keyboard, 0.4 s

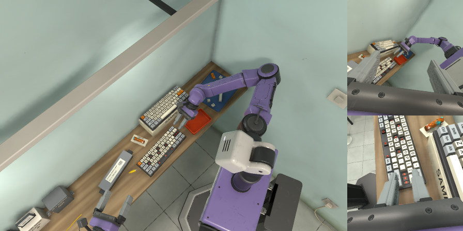R -8 1280 584, -50 71 -49, -70 0 71, 27. L -228 991 166, 34 14 93, 88 -41 -26, 94. Base. Camera 1376, -2 89 45, 100 3 0

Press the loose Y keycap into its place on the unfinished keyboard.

R> d63 f1 w62 e3 l1 z7
